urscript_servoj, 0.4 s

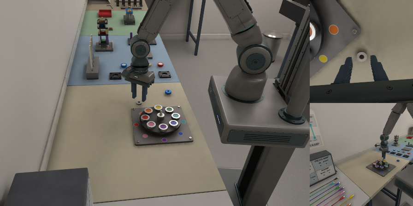R joints 9 32 9 123 -10 26 -56, 477 -6 886, 0 1 -100, 90 -44 0, 36. Torso joints 554. Base. Camera 415 880 1490, 0 -81 -58, -100 -3 5
servoj([0.1545, 0.5585, 0.1626, 2.1403, -0.1819, 0.4566, -0.9688])
rq_move(173)
set_torso([0.554])
set_base([0.000, 0.000, 0.0000])

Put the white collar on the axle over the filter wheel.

servoj([0.1425, 0.6063, 0.1468, 2.1392, -0.1954, 0.4094, -0.9577])
